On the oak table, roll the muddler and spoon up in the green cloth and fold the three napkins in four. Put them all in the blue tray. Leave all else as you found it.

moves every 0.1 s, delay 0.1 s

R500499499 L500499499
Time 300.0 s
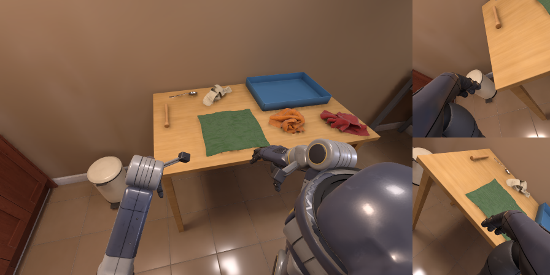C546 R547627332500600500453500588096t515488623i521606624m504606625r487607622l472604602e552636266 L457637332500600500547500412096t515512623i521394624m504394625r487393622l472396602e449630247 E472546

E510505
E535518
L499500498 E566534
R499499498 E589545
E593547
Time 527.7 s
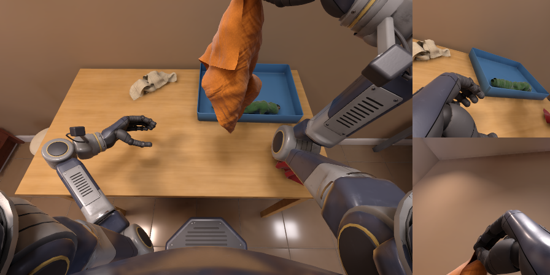C560 R515529329428548551461412527000t513549620i519554625m504554625r487549622l473551609e556604303 L454629327590543499499500400059t515490624i521416626m504416625r488416622l472413609e453632246 E500560

L501499498500499499500
R500499498
R500499498
L500500499
hold
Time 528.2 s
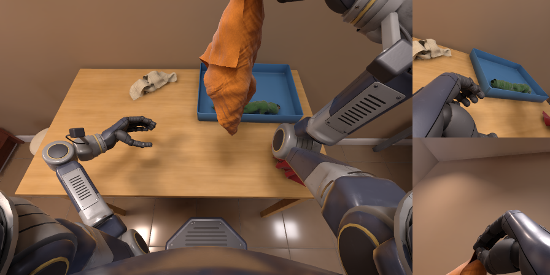C560 R515529329428547551461412527000t513549620i519554625m504554625r487549622l473551609e556603304 L454629327591542500500500400059t515490624i521416626m504416625r488415622l472413609e451632243 E500560

hold
hold
hold
hold
hold
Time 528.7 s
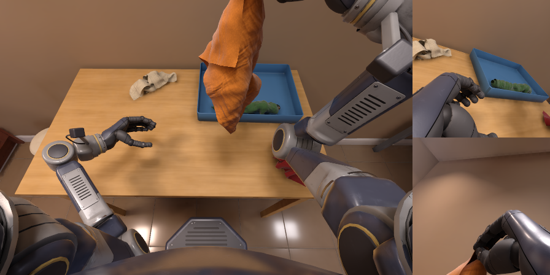C560 R515529329428547551461412527000t513549620i519554625m504554625r487549622l473551609e556603304 L454629327591542500500500400059t515490624i521416626m504416625r488415622l472413609e451632243 E500560

L508496499500500498500r500501500
L516493499500500497500t500499500r500502500l500501500
L523490499500500495500t500495500i500502500m500501500
L529487500500500494500t500498500m500502500r500502500l500502500
L533486500500500493500t500494500i500503500
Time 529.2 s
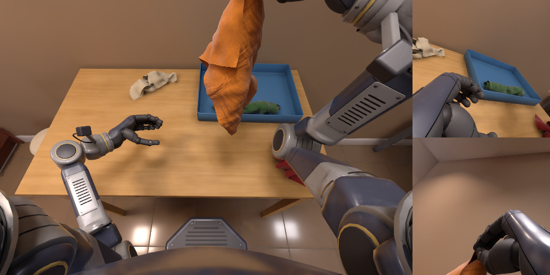C560 R515529329428547551461412527000t513549620i519554625m504554625r487549622l473551609e556603304 L462625327593537500500500400056t515488624i521417626m504416625r488417622l472415609e447632237 E500560

L536485500500500492500t501500500m500502500l500502500
L536485500500500492500t500496500i500502500r500501500
L535485499501500492500t500501500i501500500m499500500r500502500l500501500
L531486499501499493500i500501500m500501500
L526488500500499494500t500501500m499500500r500502500l500501500
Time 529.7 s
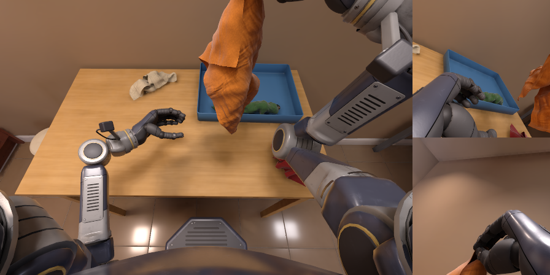C560 R515529329428547551461412527000t513549620i519554625m504554625r487549622l473551609e556603304 L482617328597523499499500400051t515485625i521419626m504418625r488419622l472417609e440630228 E500560

L520492500500500496500t500495500i500503500m500501500
L513495499500500497500t500499500i500501500m500502500
L506497499
Lt500502500
Lt500502500
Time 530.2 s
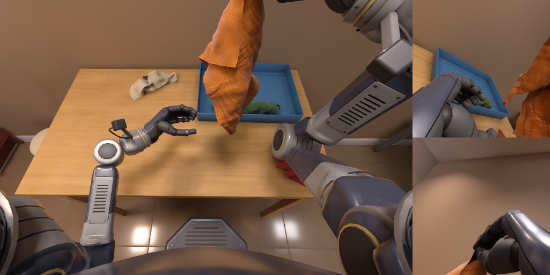C560 R515529329428547551461412527000t513549620i519554625m504554625r487549622l473551609e556603304 L489613328599517500500500400049t515485625i521421626m504421625r488420622l472418609e438630227 E500560

hold
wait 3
L504500495500497500500
L509500490500493500500e479491481
L512500486500491499500e473487475
L514500484500489499500
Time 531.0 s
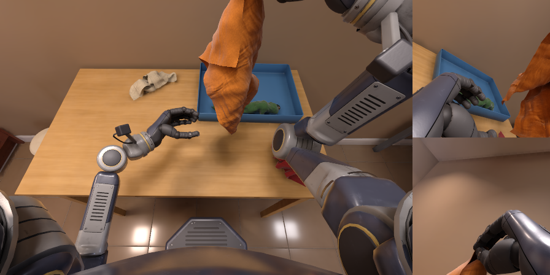C560 R515529329428547551461412527000t513549620i519554625m504554625r487549622l473551609e556603304 L492613326598517507507500400050t515486625i521421626m504421625r488420622l472418609e434628223 E500560

L517500483500488499500
L518500484501488499500
L518500486501489498500
L519499487501490498500
L518499490500493499500
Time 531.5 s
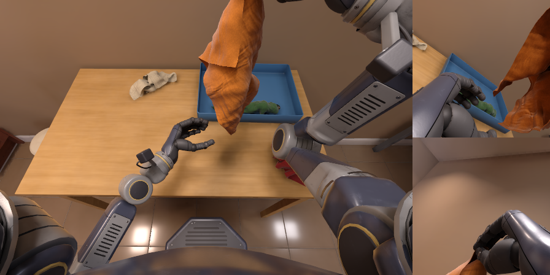C560 R515529329428547551461412527000t513549620i519554625m504554625r487549622l473551609e556603304 L501614319595514528528500404050t515486625i521421626m504421625r488420622l472418609e427620210 E500560

L517499494500495500500
L516500499
L516500502500499500500
L516500504500499500500
L515501505500499500500
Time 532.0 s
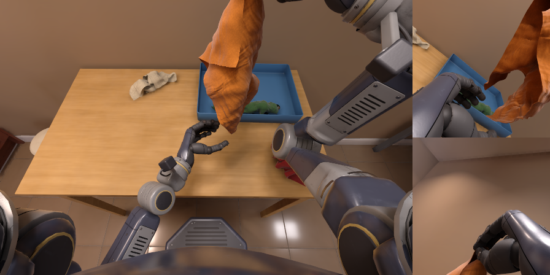C560 R515529329428547551461412527000t513549620i519554625m504554625r487549622l473551609e556603304 L510613318592514535536500407050t515486625i521421626m504421625r488420622l472418609e442620204 E500560

L514501505500499500500
L512501504
L508500503
L505500502
hold
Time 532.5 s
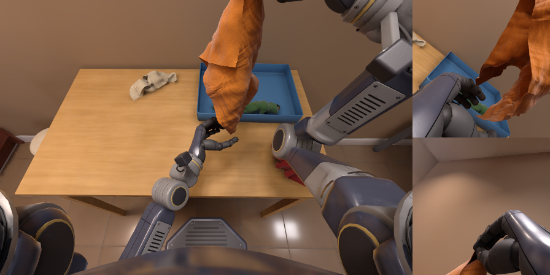C560 R515529329428547551461412527000t513549620i519554625m504554625r487549622l473551609e556603304 L516614321592514537537500407050t515486625i521421626m504421625r488420622l472418609e451621206 E500560

hold
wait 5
Lt500497500i500502500m500501500r500503500l500503500
Lt501488498i500506499m500503499
Lt500496500i500502500m500501500
Lt501487498i500507499m500504499
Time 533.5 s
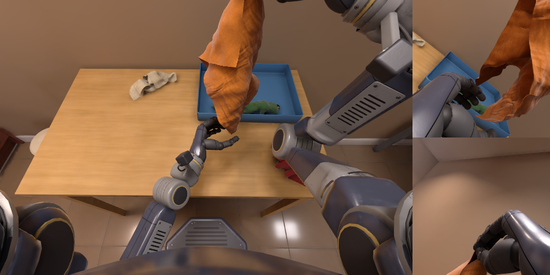C560 R515529329428547551461412527000t513549620i519554625m504554625r487549622l473551609e556603304 L517614322592514537537500407045t515482624i521423625m504422625r488422622l472420609e451622207 E500560

Lt499502500i500499500m500499500r500503500l500504500
Lt500493499i500505500m500502500
Lt499505501i500500501m500502501
Lt500497500i500502500m500501500
Lt501490498i500506498m500503499r500504500l500503500
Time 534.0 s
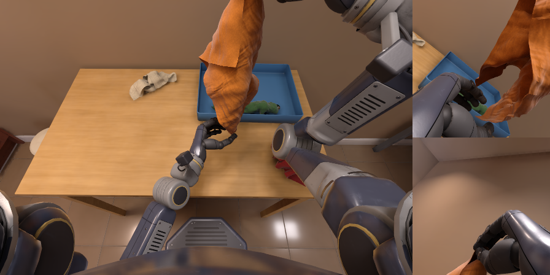C560 R515529329428547551461412527000t513549620i519554625m504554625r487549622l473551609e556603304 L517614322592514537537500407035t515476624i521428626m504425625r488425622l472424609e451622207 E500560

Lt500502501i500501500m500502500
Lt500495499i500505499m500503500
Lt499507502i500498501
Lt500501501i500502501m500504501r500503500l500503500
Li500501501m500504501
Lt500499500m500504500
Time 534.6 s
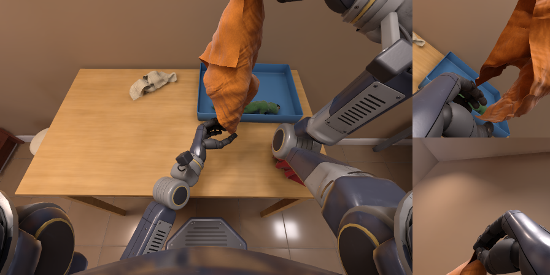C560 R515529329428547551461412527000t513549620i519554625m504554625r487549622l473551609e556603304 L517614322592514537537500407030t515474624i521431625m504428625r488430622l472428609e451622207 E500560

hold
Lt500498500i500502500r500503500l501504500
Lt500491498i500505499m500502499
Lt500497500i500503500m500503500
Lt500493498i500504499m500502500
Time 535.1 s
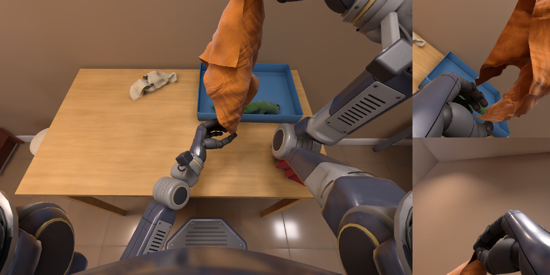C560 R515529329428547551461412527000t513549620i519554625m504554625r487549622l473551609e556603304 L517614322592514537537500407020t515469624i521436625m504433625r488434622l473433609e451622207 E500560

Lt501487496i500508498m500504499
Lt500502500i500499500m500501500
Li500498501m500499501r500506500l500505500
Lt500499500i500501500m500501500
Lt502483494i500510497m500505498
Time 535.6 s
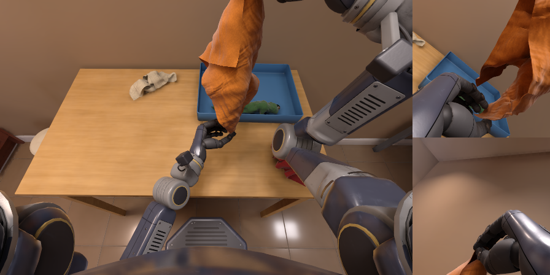C560 R515529329428547551461412527000t513549620i519554625m504554625r487549622l473551609e556603304 L517614322592514537537500407017t515468623i521437625m504435625r488438622l473436609e451622207 E500560

Lt503475490i499514495m500507497l500502500
Lt499506502i500498501m500499501
Lt500501501i500501500m500500501r500502500l500502500
Lt501493498i500506498m500502500l500502500
Lt500508503i500496501m500500501r500497500l500497500
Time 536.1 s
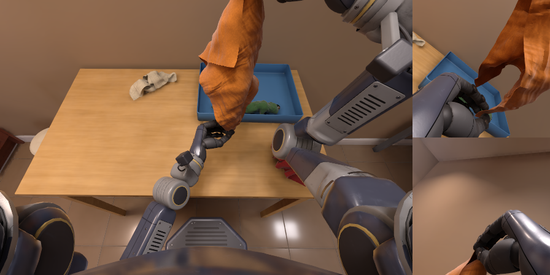C560 R515529329428547551461412527000t513549620i519554625m504554625r487549622l473551609e556603304 L517614322592514537537500407004t516460622i521443624m504439624r488442622l473440609e451622207 E500560

Lt499504503i500499502m500503501r500505500l500505500
Lt499509503i500495502r500505500
Lm500504500r500505500
Lm500505500r500505500l500506500
Lm500505500r500505500l500505500
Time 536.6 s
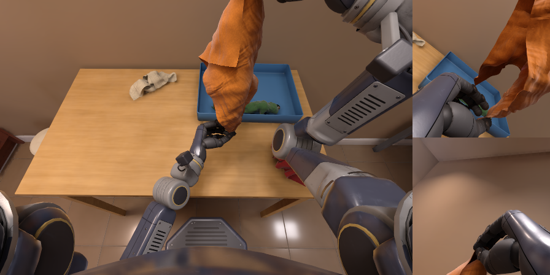C560 R515529329428547551461412527000t513549620i519554625m504554625r487549622l473551609e556603304 L517614322592514537537500407009t515466624i521439626m504443625r488446622l472445609e451622207 E500560

Lm500505500r500505500l500506500
Lt501495499i500504499m500501499r500499500l501498500
Lt502484495i500510497m500502498r500498500
Lt500495500i500505500m500505500r500503500l500501500
Li500503501m500503501
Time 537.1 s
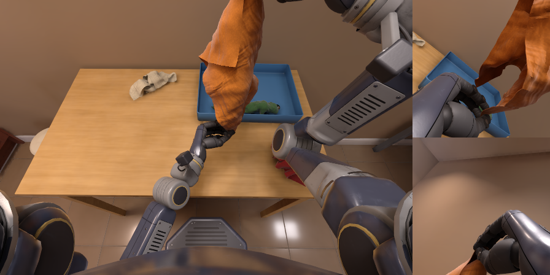C560 R515529329428547551461412527000t513549620i519554625m504554625r487549622l473551609e556603304 L517614322592514537537500407000t516458622i521445624m504448624r488449622l473447610e451622207 E500560

Lt499501502i500502501m500504501
Lt499498501i500505500m500504500
Lt500496500i500506499
Lt500494500i500506499m500503499
Lt500493499i500506498
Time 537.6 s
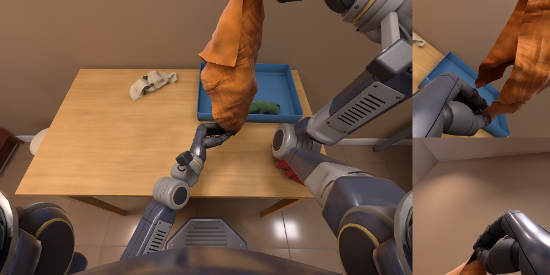C560 R515529329428547551461412527000t513549620i519554625m504554625r487549622l473551609e556603304 L517614322592514537537500407000t515461625i521448626m504451627r488453622l472451610e451622207 E500560

Lt500490496i499505498m501504497
Lt501479491i498511495m501507496
Lt503470485i498516493m501510494
Lt503469485i498517493
hold
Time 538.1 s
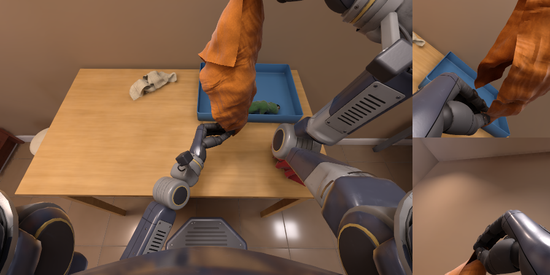C560 R515529329428547551461412527000t513549620i519554625m504554625r487549622l473551609e556603304 L517614322592514537537500407000t514458625i519449626m503452626r488453622l472451610e451622207 E500560

hold
hold
R500500499 L495498499500500501500
R501501499 L490495499500501502500
R502501498500501499500 L487493500499503502500
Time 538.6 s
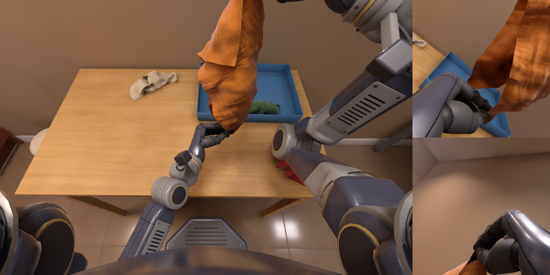C560 R515529329428547551461412527000t513549620i519554625m504554625r487549622l473551609e556603304 L515613322592515536537500407000t516454623i525449626m502454625r488454622l472451610e451621207 E500560

R503502498 L485492500499504503500
R503502499499501499500 L483490500499504504500
R503503499499502498500 L482488500499505505500
R504504498499502498500 L481487500498506505500t502475487
R504504498499501499500 L480486500498506506500
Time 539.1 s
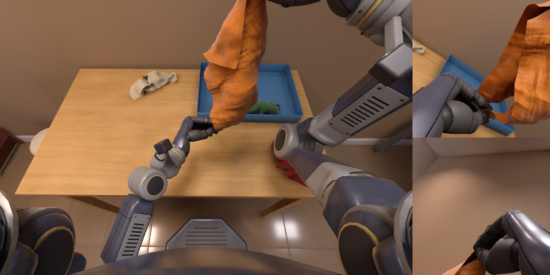C560 R517531329431550552460413529000t513549620i519554625m504554625r487549622l473551609e557604304 L507609322593523528529500404000t516454623i525449626m503454625r488454622l472451610e446624210 E500560

R505504499499501499500 L480486500499506506500
R505505499499501498500 L481486501499506506500
R504505499499501498500 L483485501499506506500
R504505499498501498500 L484484501499506507500
R505507498498501498500 L484483502501507508500
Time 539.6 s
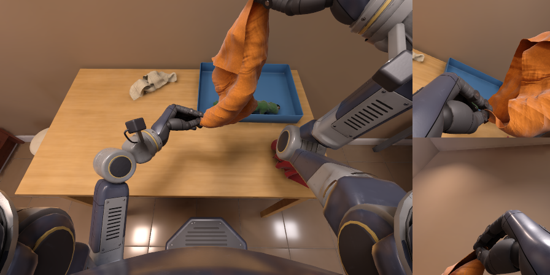C560 R520534329433553552458415532000t513549620i519554625m504554625r487549622l473551609e559604303 L496601322593534516517500402000t516453623i525448626m503454625r488454622l472451610e447628221 E500560

R506509498499501498500 L484481502503508509500
R506511499499501498500 L484478502504509510500
R506512499498501498500 L483476503505509512500
R506514499498501498500 L483475505507509512500
R506515499498501498500 L483474505509510512500
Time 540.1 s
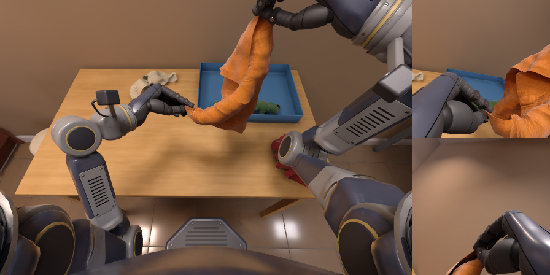C560 R523540329436557552456418536000t513549620i519554625m504554625r487549622l473551609e561607300 L487590324586551506501510400000t516453623i525448626m503454624r488454622l472451610e447632248 E500560

R506515498498500498500 L484474504510509512500
R506515498499500497500 L485474504511508511500
R507515498499501497500 L485474504512508510500
R506515498498501498500 L486475504512507510500
R505514499 L488477503511506508500e483482529
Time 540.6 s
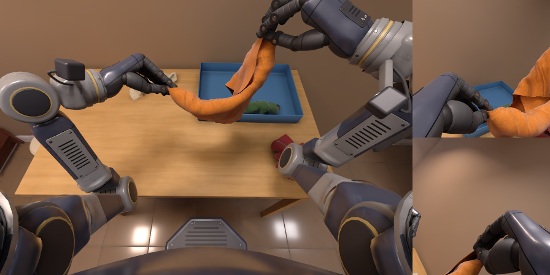C560 R527549329440561551453421539000t513549620i519554625m504554625r487549622l473551609e562613294 L477576327574567505481528406000t516452623i525448626m503454624r488454622l472451610e440625276 E500560

R505512499499500498500 L489479503510505506500e479484520
R504510499499500498500 L490483502509504505500e478487513
R503508499499500499500 L492486501508503504500e480490508
R503506498499500499500 L495490501506502503500e488493505
R502503498 L497494500503502502500t503477488
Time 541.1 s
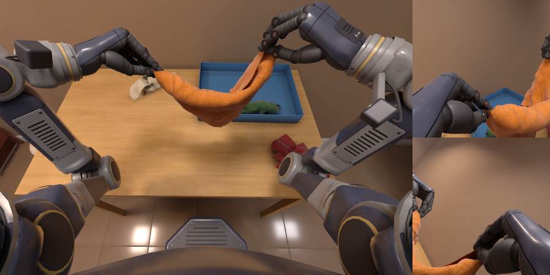C560 R529555329441564549451423541000t513549620i519554625m504554625r487549622l473551609e562617289 L472567329566574512470541414000t515452623i525448626m503455624r488454622l472451610e430617287 E500560

R501501499 L499497499
L500498499501500500500
hold
hold
hold
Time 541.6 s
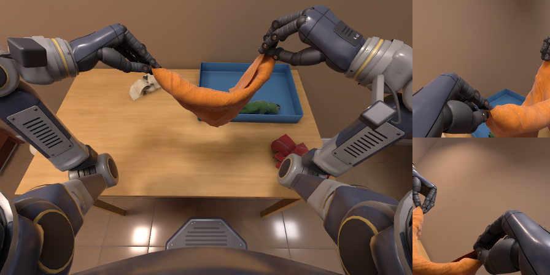C560 R530556329441564549450423541000t513549620i519554625m504554625r487549622l473551609e562618288 L471566329566574513469542415000t516452623i525448626m503454624r488454622l472451610e428615288 E500560

hold
L501500499
hold
hold
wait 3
R499504499498501499500 L502496498502501500500
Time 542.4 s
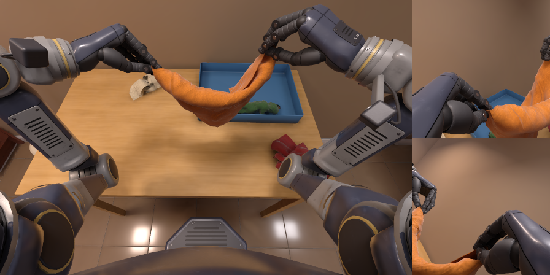C560 R530556329441564549450423541000t513549620i519554625m504554625r487549622l473551609e562618288 L471566329566574513469542415000t516452623i525448626m503454624r488454622l472451610e428616288 E500560

R498509499496501499500 L505493499503501500500
R497513499494501498500 L507491499505502500500
R497517499493502497500 L508489499506502499500
R496520499491502498500 L509486500507502499500
R495522499490502498500 L510484500508503500500
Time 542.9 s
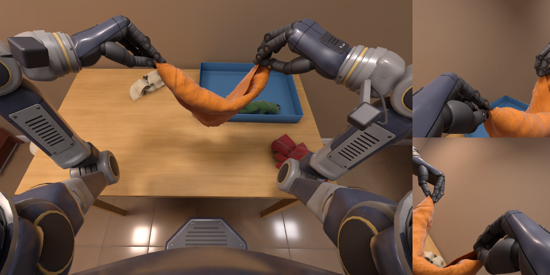C560 R528563329445571544449430550000t513549620i519555626m504554625r487549622l473551609e561620286 L475562330567573517467549419000t515452623i525448626m503454624r488454622l472451610e429614290 E500560

R495524500489503497500 L511484499509504499500
R495526500488504498500 L512483499509503498500
R495526500488504499500 L512483500509503498500
R495526500487504499500 L512483500509503499500
R495526500487504500500 L512483499509503498500
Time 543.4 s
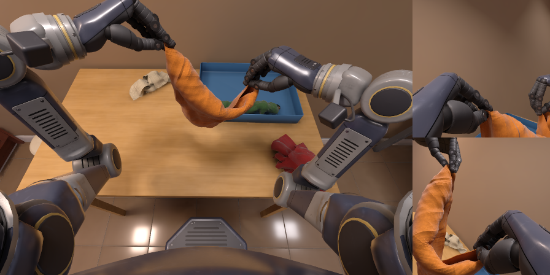C560 R526578329449581529451445567000t513549620i519555626m504554625r487549622l473551609e559624279 L481552331569568524463562431000t515452623i525449626m503454624r488454622l472451610e431611294 E500560

R495525500488504501500 L511484500509503498500
R496523500489504501500 L510485500508502498500
R496521500490504501500 L509486499507502497500
R497518500492504501500 L508488499506502497500
R497514499493503501500 L507490499505502498500
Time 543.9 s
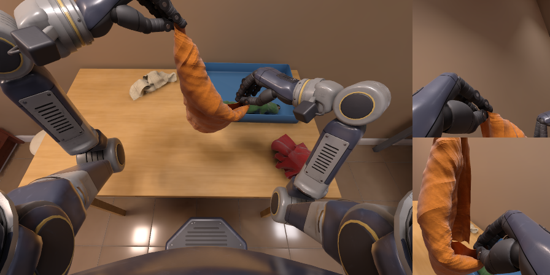C560 R523592329449585515457460581000t513550620i519555626m504554625r487549622l473551609e556628270 L487544331573561531463574443000t515452623i525449626m503454624r488454622l472451610e433609297 E500560

R498510499495502501500 L505493499504501499500
R499506499497502500500 L503496499
R500502499 L501498499
R500500499500500500500
hold
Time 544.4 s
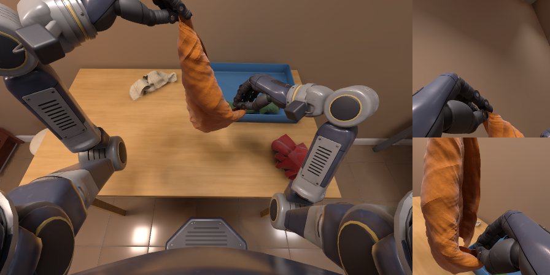C560 R522596329449585511460466585000t513550620i519555626m504554625r487549622l473551609e555629267 L489541332574559533463576447000t515452623i525449626m503454624r488454622l472451610e435608299 E500560

hold
hold
R501500499499500501500t504510496i501487495m501496498r500502500l499502500
R501500499498500501500t503497501i501496498m500501499r500507500l499506500
R502500499497500501500t502487504i501503500m500504500r500508500l500507500
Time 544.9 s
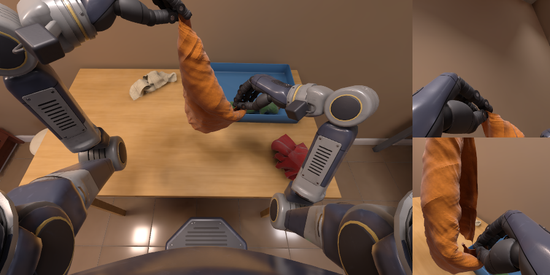C560 R522596329448585510461466586000t514549620i520555626m504555625r487550622l472552609e555629266 L489541332574558533463576447000t515452623i525449626m503454624r488454622l472451610e435608299 E500560

R502501499497500502500t501481504i500507499m500508500r500512500l500509500
R503501499497500502500t501483504i500505500m500505501r500506500
R503501499496501502500t500487501i500508500m500507500r500508500l500508500
R504501500495501502500t500496500i500504500m500503500r500504500
R504501500495501503500t500496500i500505500m500505500r500506500l500507500
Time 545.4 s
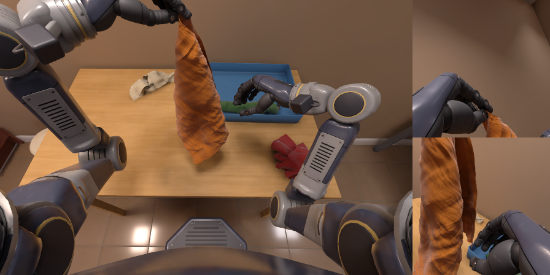C560 R524597329445584504462471588019t515529625i521563625m504563625r487563622l472564609e555629268 L489541332574558533463576447000t515452623i525449626m503454624r488454622l472451610e435608298 E500560

R504502499496501503500
R506503499495502504500t500496500i500504500m500504500r500505500l500505500
R509503499494502506500i500503500m500503500
R513505498492503507500t500496500i500504500m500504500r500504500l500504500
R516507497491505509500l500503500
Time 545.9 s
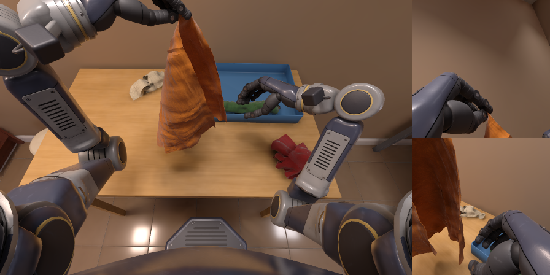C560 R527598329438578497467478592028t515525624i521569625m504569625r487570622l473571609e556629267 L489541332574558533463576447000t515452623i525449626m503454624r488454622l472451610e435608298 E500560

R519507497491506511500t500496500i500504500m500503500r500503500l500504500
R521508497491507511500m500503500r500503500l500503500
R521509497491508512500t500497500i500503500m500503500r500503500l500503500
R521509497491508513500t500497500i500503500m500503500r500503500l500503500
R520508497492508512500t500497500i500503500m500503500r500503500l500503500
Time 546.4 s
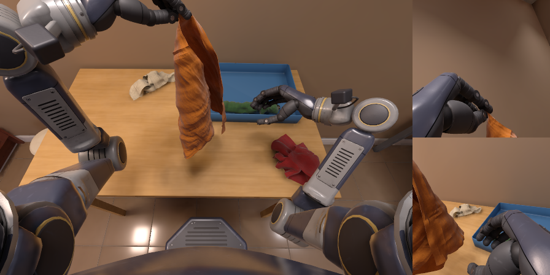C560 R538602328422562494484489598038t515521624i521573625m504573625r487574622l473576609e556630261 L489541332574558533463576447000t515452623i525449626m503454624r488454622l472451610e435608299 E500560

R519508496493508511500t500496500i500503500m500503500r500503500l500503500
R516507497495507510500i500503500m500503500l500503500
R513506497496506509500t500496500i500503500m500503500r500503500l500503500
R510505497497504506500m500503500
R506502498498503504500i500502500
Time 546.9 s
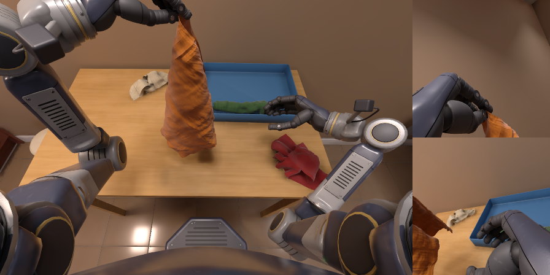C560 R546606327411545499498499600047t515516624i521578625m504578626r487578622l473581609e554632255 L489541332574558533463576447000t515452623i525449626m503454624r488454622l472451610e435608299 E500560

Ri500501500
R500500499
hold
hold
hold
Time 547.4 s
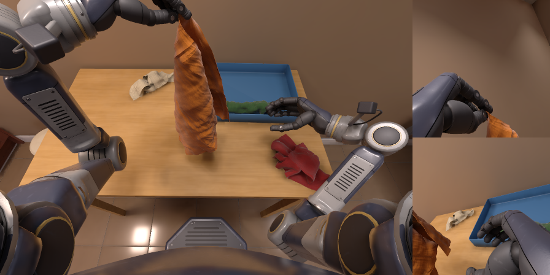C560 R547606327409542500500500600050t515514624i521579625m504580626r487579622l473581609e554632254 L489541332574558533463576447000t515452623i525449626m503454624r488454622l472451610e435608299 E500560

hold
hold
hold
hold
hold
